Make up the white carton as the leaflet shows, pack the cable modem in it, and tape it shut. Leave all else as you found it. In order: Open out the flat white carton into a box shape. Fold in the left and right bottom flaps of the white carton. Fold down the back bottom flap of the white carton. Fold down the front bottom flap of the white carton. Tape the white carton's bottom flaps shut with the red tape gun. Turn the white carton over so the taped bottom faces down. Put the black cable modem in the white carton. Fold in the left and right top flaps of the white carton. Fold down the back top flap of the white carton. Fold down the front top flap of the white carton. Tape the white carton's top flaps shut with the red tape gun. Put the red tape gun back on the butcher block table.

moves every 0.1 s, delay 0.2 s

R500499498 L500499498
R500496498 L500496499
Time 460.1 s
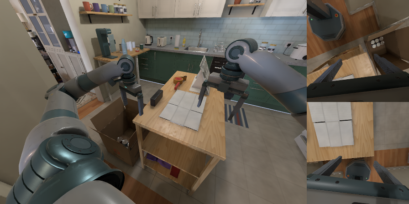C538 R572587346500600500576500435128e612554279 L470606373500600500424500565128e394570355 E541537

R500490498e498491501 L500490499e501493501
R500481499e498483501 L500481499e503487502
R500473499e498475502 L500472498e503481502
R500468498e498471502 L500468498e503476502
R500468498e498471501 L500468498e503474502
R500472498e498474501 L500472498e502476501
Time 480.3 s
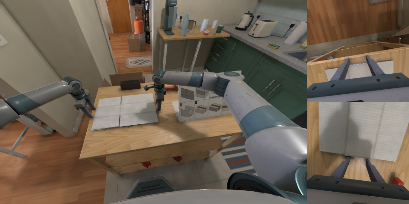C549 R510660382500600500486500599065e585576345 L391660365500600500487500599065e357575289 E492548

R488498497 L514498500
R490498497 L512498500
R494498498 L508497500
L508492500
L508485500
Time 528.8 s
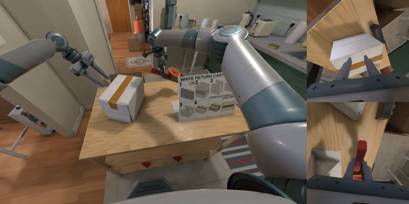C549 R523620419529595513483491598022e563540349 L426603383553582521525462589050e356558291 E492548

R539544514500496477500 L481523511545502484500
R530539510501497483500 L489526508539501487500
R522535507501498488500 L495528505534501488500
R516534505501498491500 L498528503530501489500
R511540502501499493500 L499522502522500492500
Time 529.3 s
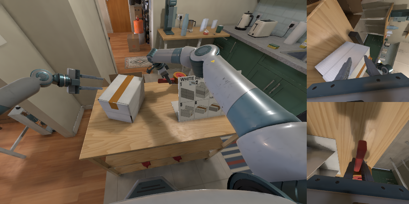C549 R537637425552584514477498597022e551555350 L418612388568546556515415551050e346578268 E492548

R506547501e466546491 L499514501514499495500
R504546499e467545490
R502537499e470538490
R502523498e478527492
Re484518494
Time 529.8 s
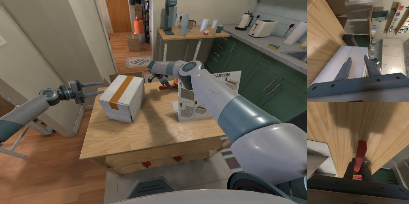C549 R539655426556581514476500597022e542570347 L418618389571529564508406533050e349592263 E492548

R499505497
hold
hold
hold
L501499499
L501499500
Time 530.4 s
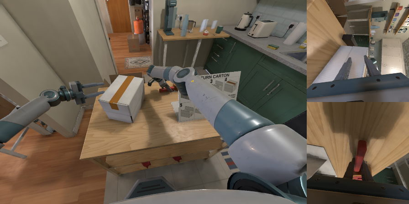C549 R539658426559580515476500597022e539574346 L418619389571529564508406533050e349593263 E492548

hold
hold
hold
R501503498500500502538
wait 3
R502497498500500501500
R502480498
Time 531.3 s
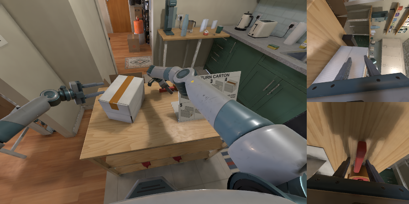C549 R539659426558580514476500597060e539574346 L418619389571529564508406533050e349593263 E492548

R501458498500500501490 L501499499
R498445496503499502500
R495444491506499504500
R492449487509498505500e541448508
R487454483513497508500e544447504
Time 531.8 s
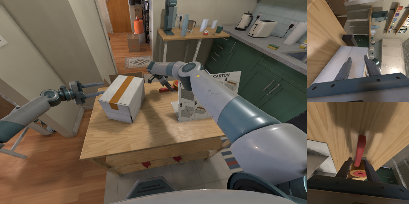C549 R538648426557581516475498597050e549561349 L418619389571529564508406533050e349593263 E492548

R482458479516496510500e546451500
R478460475519496512500e545455497
R473458470522495515500
R468455466524494518500
R462455460526493521500
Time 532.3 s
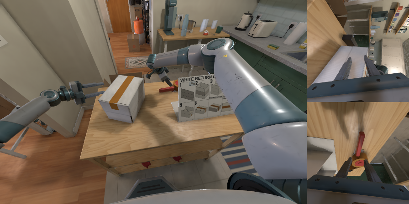C549 R532631420546581535472475593050e568541350 L418619389571529564508406533050e349593263 E492548

R459456456527492523500
R455462452526491524500
R452468449526491525500
R450480446525490525500e507513501
R448491444524490526500e495526505
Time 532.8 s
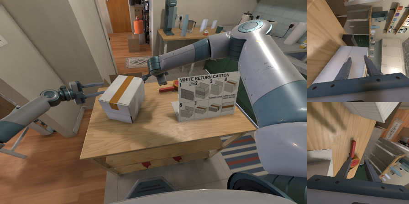C549 R517614404520572567476438574050e582532347 L418619389571529564508406533050e349593263 E492548

R449504444523489527500e489541508
R449513444523488528500
R450521444522487528500
R453525446520486528500
R465520458515489521500e478560501
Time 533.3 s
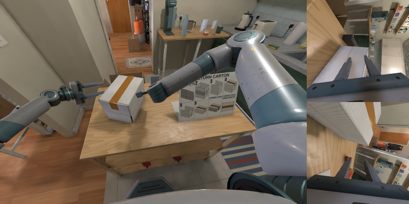C549 R499612386491551586491414550050e580542349 L418619389571529564508406533050e349593264 E492548

R480512473509493513500
R491504487
hold
hold
hold
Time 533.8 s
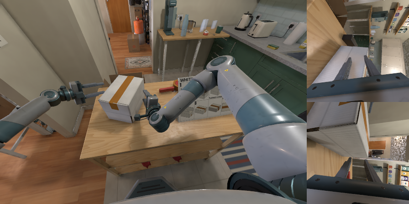C549 R487619372470529591508406533050e573562350 L418619389571529564508406533050e349593263 E492548

hold
hold
hold
R502499498
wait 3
R491512502505500499500 L512512496505500499500
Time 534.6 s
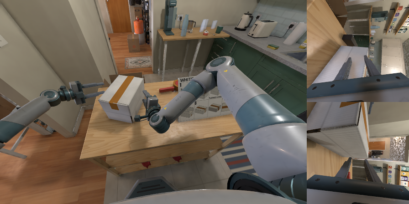C549 R487619371469529591509406533050e573563350 L418619389571529564508406533050e349593263 E492548

R480524505509500498500e479540496 L522523494509501498500
R473526506510500498500e474544495 L529526491510501497500e522548492
R472518507e475533496 L529518492e519538493
R473508506 L529508491e512523496
R476502505 L527502492e506510500
R482500503 L520500494e503504502
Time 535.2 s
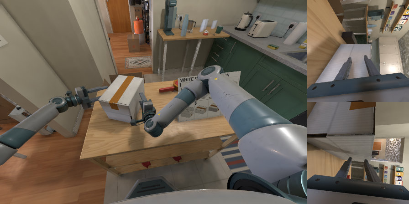C549 R479626374470521593507403524050e564574348 L426626387572521566506403525050e355605261 E492548

R485496501 L520499493e503502504
R486488500 L521492493
R486479501 L522483494498504499500
R487470503494496504500 L523474496492505500500e494476518
R487466505486495506500 L523469497485505502500e490460527
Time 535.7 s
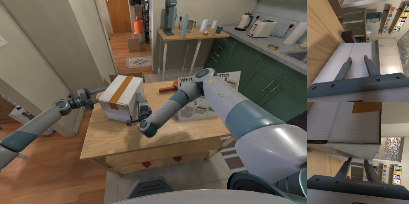C549 R477626375474521594506403524050e561575348 L426625387569521569506403523050e353603259 E492548

R487465506480494508500 L523469497479505503500
R486468505477493509500 L522472496476504504500
R485470504477492509500e532461501 L520476495474503504500
R484473503477492509500e529462499 L519479494474501504500
R482475501477491509500e529465498 L517482493473501503500
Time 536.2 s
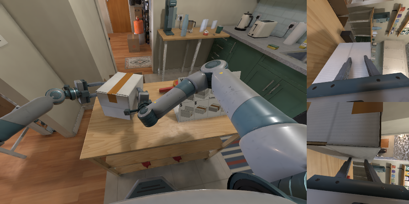C549 R477616377472539588511411543050e571562350 L427614388567538564511410542050e347584267 E492548

R482478500476491510500e528468496 L516485491474500503500e508481527
R481481499476491510500 L516488490473500502500e511475534
R481483500476491510500 L515489490474499502500e513476534
R480485499476491510500 L515491489473499502500e515475535
R480489498476492510500 L514494488474498501500e517482534
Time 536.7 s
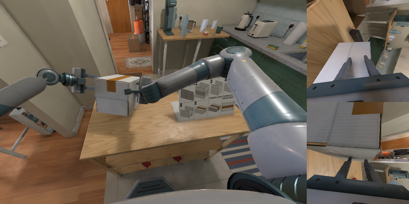C549 R476610378465563570514430570050e582548348 L425608387561561550513430570050e348571277 E492548

R479491497476492510500 L514498488473498500500e519485534
R479494497476492510500 L513501488474498500500e520486534
R478497497476493510500 L513504488474498499500
R479500498476494510500 L513506489474498499500
R479502498476494509500 L514508489474498499500
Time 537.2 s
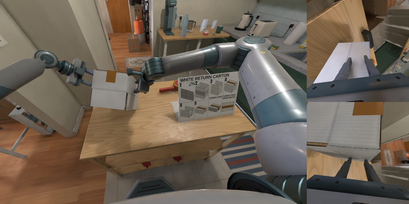C549 R474609377457580543512458590050e587542347 L422607384554578530511457590050e353563286 E492548

R479505498476495509500 L514511490474498499500
R479508498476496509500 L515514491474498498500
R480512498476497509500 L516517492474498498500
R481517498475498509500 L517521494474499498500
R482521498476499509500 L518525495474499498500
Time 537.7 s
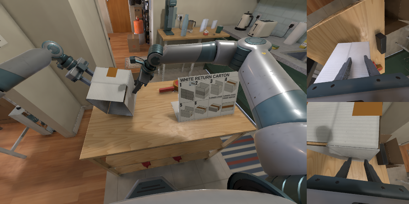C549 R472612377453587512508491599050e585547347 L420611381550586505507490599050e361560297 E492548

R483524498478500508500 L519528497477500497500e545508540
R483525498482501508500 L520529497481500497500e542509535
R483520497 L520524498487500496500
R485515496494502506500 L518518498
R497508495e504512498 L506510498
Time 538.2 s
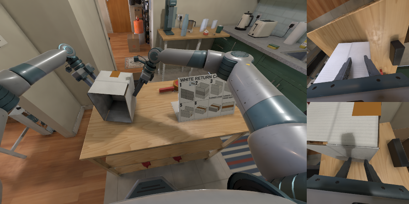C549 R471623377450585485506521598050e580559348 L419622380549585479506521598050e374562309 E492548

R509503494502502505530 L494505499501500496530
R513503496512501504500 L489504500512500496500
R516505499523501501500 L486504501523500496500
R513504500532500499500e527479494 L487503500532499497500
R507501499535500499500 L493501500535499497500
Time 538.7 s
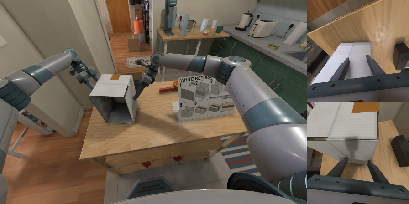C549 R472626377447583485506521597080e584561347 L419626380551583478507522597080e375564310 E492548

R504500498535500499500 L497500500536499497500
R502501499535499499500e506492498 L499501501536500497500e460515444
R502501500535499498500 L500500502536500497500
R500499500537499498500e502527498 L500499501537500497500
R500497499537500498500e502551495 L500497500537500497500
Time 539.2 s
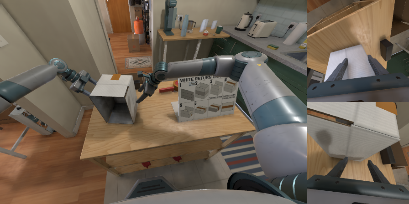C549 R476629378449582527507473596080e593555346 L415628381554582519507473596080e353570285 E492548

R500496500540500499500 L500496498540500497500
R501495500543501499500 L501496498543500496500
R501494500545501499500 L501495497544500496500
R501493498539501499500 L500495497539500497500
R501494497532501499500 L499495497532500498500e498529469
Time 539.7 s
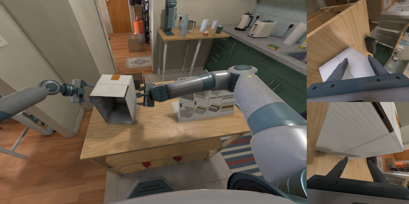C549 R476629378451560563504429570080e592575343 L415628382557559557505428570080e344578263 E492548

R501494497526501499500 L500496497525500498500
R502496497523501499500 L500496498522499498500
R502496497522500499500 L500497498521499498500
R502497497521500499500e493520495 L499497497520499499500
R501498497515500499500 L498498497515499499500
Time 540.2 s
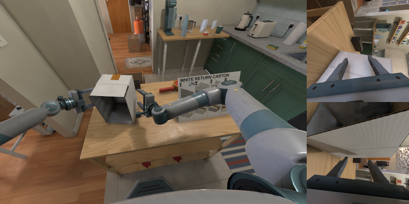C549 R476627377452531582503407536080e589588340 L415627381559531575503407536080e345592252 E492548

hold
hold
hold
hold
hold
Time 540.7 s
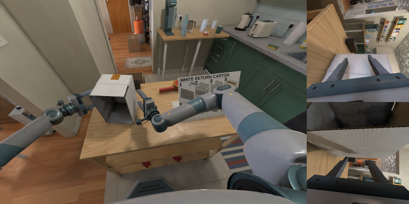C549 R476626376452518586502402521080e587591340 L415626381558518579501402521080e349603247 E492548

R491498501501498500500 L512499496500498500500
R481498502501497500500 L522499494501497500500
R475498503 L529498494
R475498502500498500500 L529498495
R482499500 L521498497500499500500
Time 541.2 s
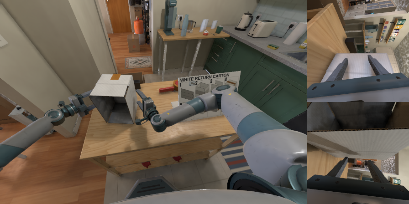C549 R473626377451517585501402520080e584592340 L418626380557518580501402521080e348601248 E492548

R484496497 L521498495
R484489496e490493505 L522491496
R485481496e492486507 L522483497
R485478496497496502500e494483508 L525480498496506499500
R485481496494495502500 L524483497493506499500
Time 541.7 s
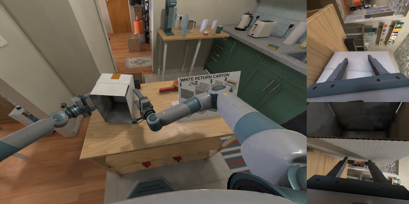C549 R471626378454518587500402520080e582592341 L419625379552517584500402520080e345593250 E492548

R485485496491495502500 L524487497491506499500
R484487496490495502500 L523490497489506499500
R484489495489495503500 L522491497488506499500
R484490495488495503500 L522492497487506499500
R484491494487495503500 L522493497486506499500
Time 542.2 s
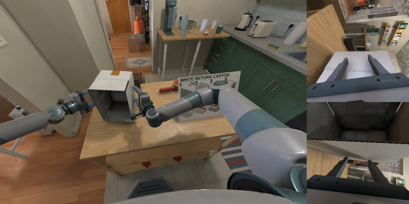C549 R471621378455525586501404528080e582586343 L419620379552523582501404527080e341575257 E492548

R484491494486495504500 L522493496485506499500
R484492493484496504500 L522494496483507499500
R483493493482496504500e498479506 L522494495481507499500
R482494492480496505500e497477506 L521495495478507498500
R481495491478497505500 L519496494476507498500
